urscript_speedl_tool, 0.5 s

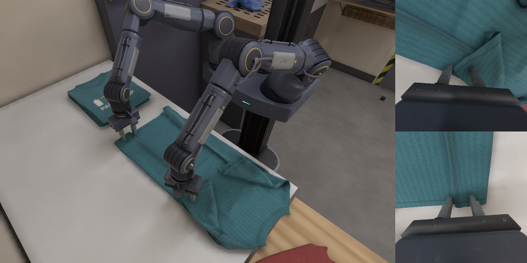R -287 734 628, -3 100 -3, -69 -4 -73, 41. L -39 735 354, 3 100 -1, 94 -4 -33, 44. Base. Camera 756, 0 75 66, 100 0 0

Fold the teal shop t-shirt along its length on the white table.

speedl(in_tool([0.001, 0.000, 0.012, 0.00, 0.00, 0.00]), a=5) # right
rq_move(160) # right
speedl(in_tool([0.000, -0.001, 0.010, 0.00, 0.00, 0.00]), a=5) # left
rq_move(154) # left
set_base([0.000, 0.000, 0.000])
